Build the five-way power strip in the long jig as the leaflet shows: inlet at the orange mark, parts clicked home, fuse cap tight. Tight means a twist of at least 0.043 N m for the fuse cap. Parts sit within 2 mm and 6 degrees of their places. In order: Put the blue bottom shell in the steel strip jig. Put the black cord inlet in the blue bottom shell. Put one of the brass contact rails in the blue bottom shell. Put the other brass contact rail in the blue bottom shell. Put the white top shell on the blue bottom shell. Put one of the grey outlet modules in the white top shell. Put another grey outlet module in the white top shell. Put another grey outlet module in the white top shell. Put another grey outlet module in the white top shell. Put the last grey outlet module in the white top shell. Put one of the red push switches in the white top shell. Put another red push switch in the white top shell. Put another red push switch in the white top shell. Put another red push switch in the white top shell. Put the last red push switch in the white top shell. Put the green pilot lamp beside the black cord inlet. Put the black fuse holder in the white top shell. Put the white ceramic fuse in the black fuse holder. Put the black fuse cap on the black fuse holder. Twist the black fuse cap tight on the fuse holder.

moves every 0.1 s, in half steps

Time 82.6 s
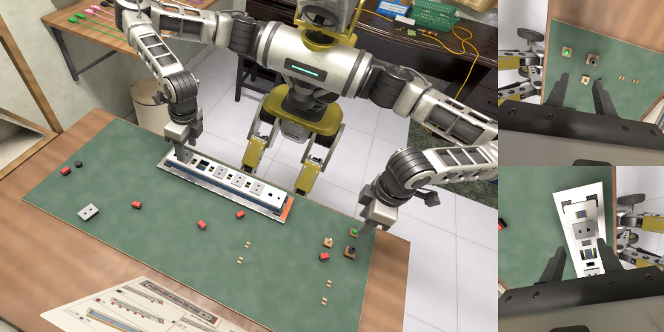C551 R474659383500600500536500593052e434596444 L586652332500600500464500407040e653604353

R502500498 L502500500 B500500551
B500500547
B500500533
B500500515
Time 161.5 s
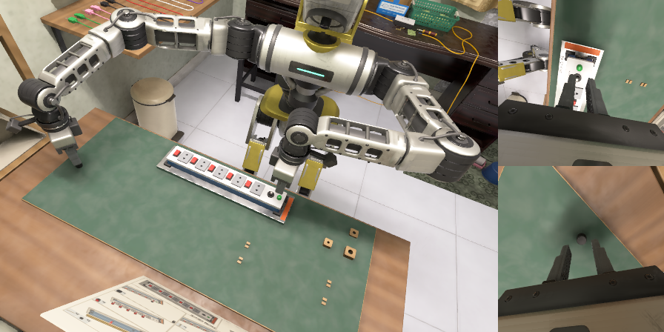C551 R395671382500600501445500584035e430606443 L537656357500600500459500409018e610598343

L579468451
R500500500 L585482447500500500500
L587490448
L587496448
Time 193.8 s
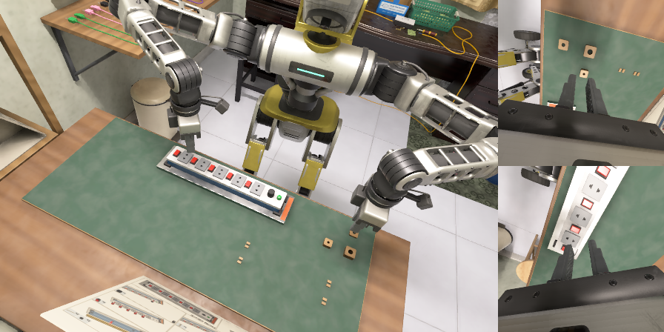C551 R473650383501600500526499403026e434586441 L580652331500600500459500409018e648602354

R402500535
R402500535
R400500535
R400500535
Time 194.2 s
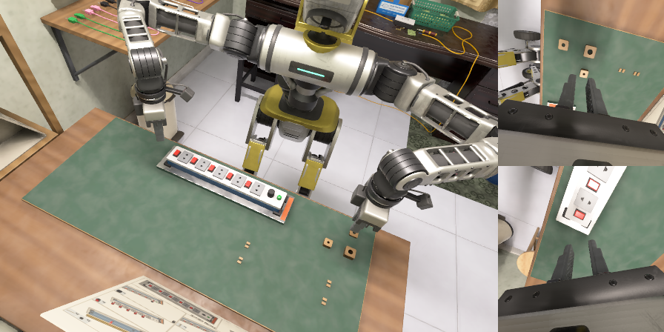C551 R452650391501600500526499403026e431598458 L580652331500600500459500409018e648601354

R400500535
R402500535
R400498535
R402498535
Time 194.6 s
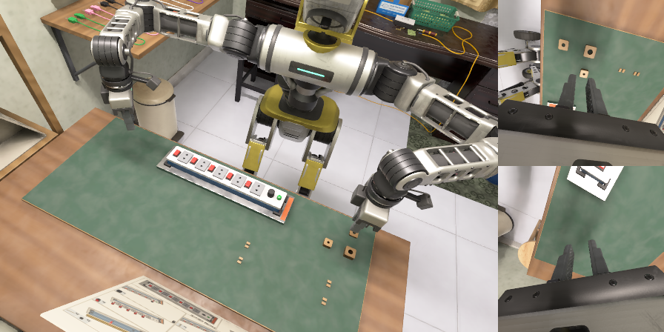C551 R433650398501600500526499403026e432607469 L580652331500600500459500409018e648601354

R409500532
R425506527
R446516519
R469518511
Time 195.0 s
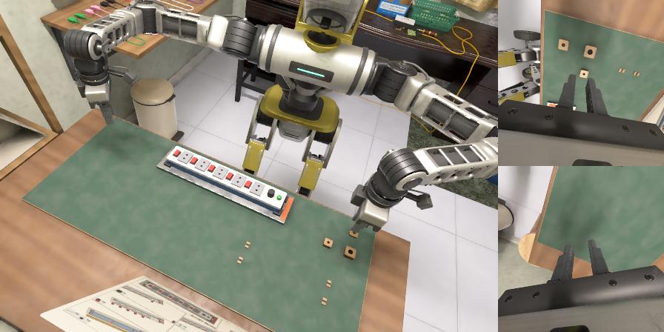C551 R416652404501600500526500403026e433611473 L580652331500600500459500409018e648601354

R486510503
hold
hold
hold
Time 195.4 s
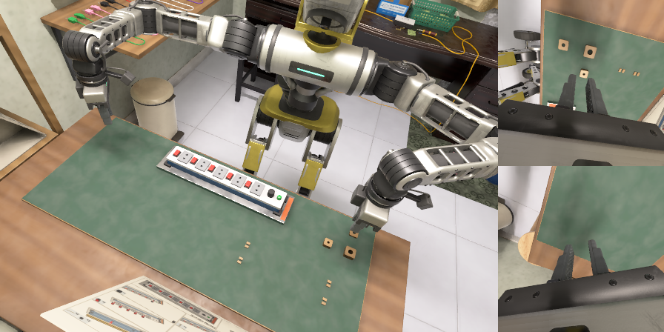C551 R416653404500600500526500403026e433611473 L580652331500600500459500409018e648601353

hold
hold
hold
hold
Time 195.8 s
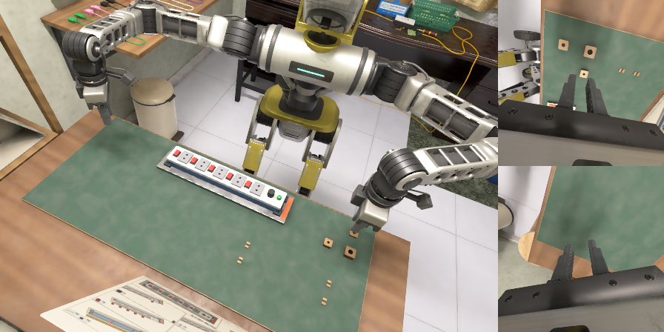C551 R416653404500600500526500403026e433611473 L580652331500600500459500409018e648601354

hold
hold
hold
hold
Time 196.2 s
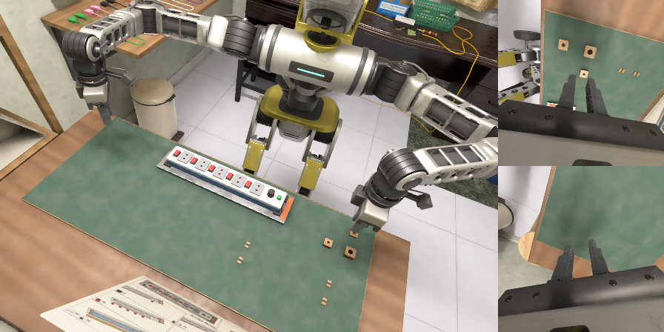C551 R416653404500600500526500403026e433611473 L580652331500600500459500409018e648601354

done
